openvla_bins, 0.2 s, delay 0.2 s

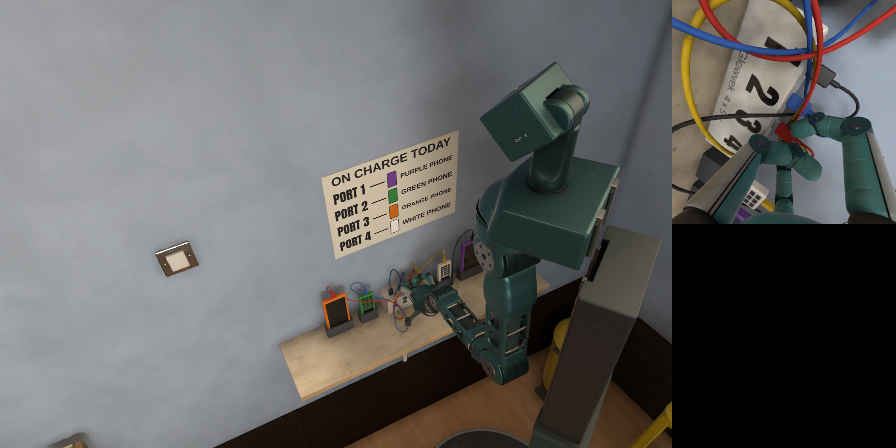R 247 198 1592, -32 -32 89, -24 -89 -40, 27, tips 0 30 106, 15 9 136, -15 9 137. Base. Camera 1285, -12 -75 -65

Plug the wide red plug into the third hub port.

128 129 130 128 128 128 20 128 128 128 128 128 128 128 128 128 128 128 128
